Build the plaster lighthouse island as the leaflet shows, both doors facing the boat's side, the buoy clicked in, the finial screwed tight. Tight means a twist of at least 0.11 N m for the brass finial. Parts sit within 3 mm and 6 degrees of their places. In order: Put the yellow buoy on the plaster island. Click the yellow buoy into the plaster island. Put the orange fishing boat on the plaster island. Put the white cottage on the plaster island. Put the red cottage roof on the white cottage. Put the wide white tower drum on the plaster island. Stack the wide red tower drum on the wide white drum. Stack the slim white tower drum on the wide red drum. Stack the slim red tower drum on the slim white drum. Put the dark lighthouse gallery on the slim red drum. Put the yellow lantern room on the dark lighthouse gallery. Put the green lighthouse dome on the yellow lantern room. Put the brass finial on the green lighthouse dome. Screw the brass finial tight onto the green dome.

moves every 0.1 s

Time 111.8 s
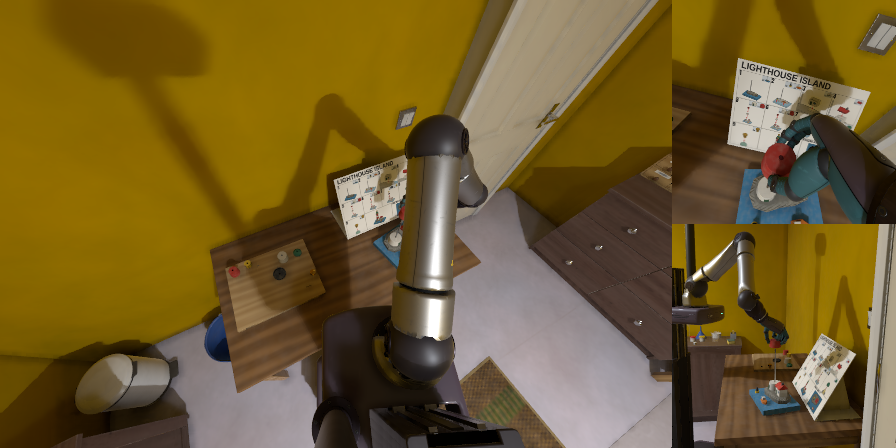C556 R567671379461591487470500595041t515518624i524574625m506574625r490543556l478542551e543563331

R499503499500500496500
R499505499
R500506499
R500507499
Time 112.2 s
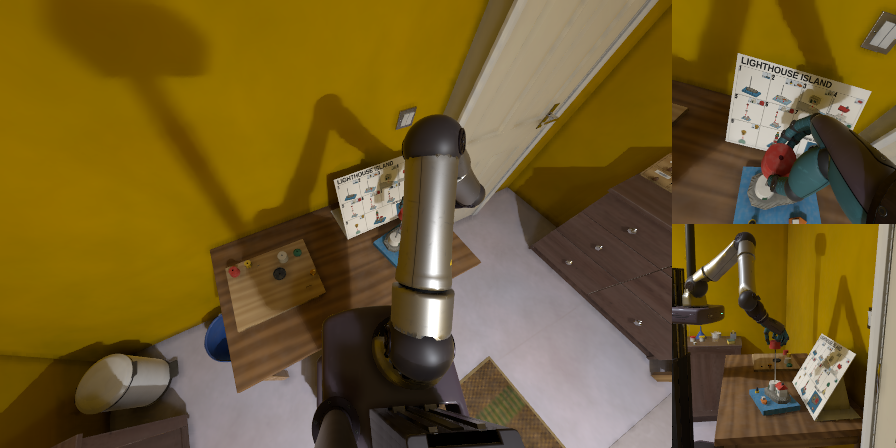C556 R567673379464593487470502595041t515518624i524574625m506574625r490543556l478542551e542563332

R500507499
R500507499
R500507499
hold
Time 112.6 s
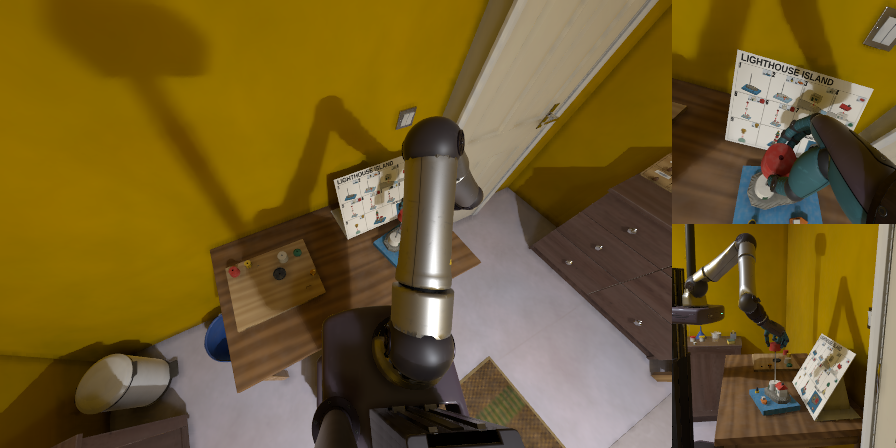C556 R567675379464593487470502595041t515518624i524574625m506574625r490543556l478542551e543565333

hold
hold
hold
R500511499
R500525499
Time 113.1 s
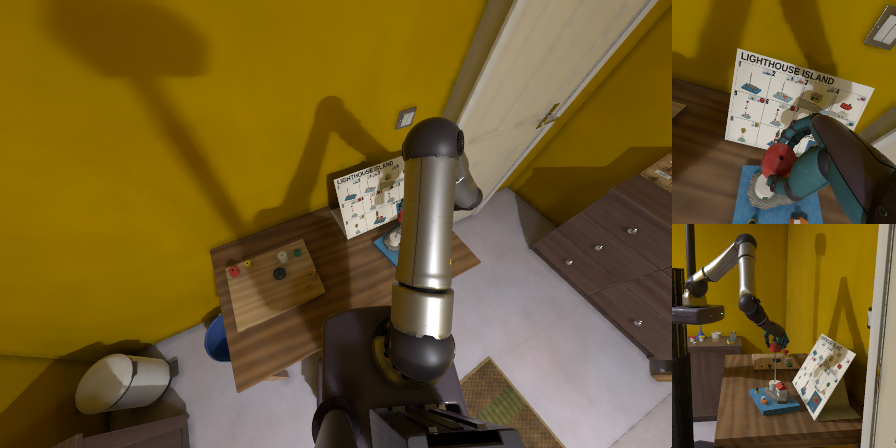C556 R567676379464593487470501595041t515518624i524574625m506574625r490543556l478542551e543565333

R500540499
R501549499
R500554499
R500556499
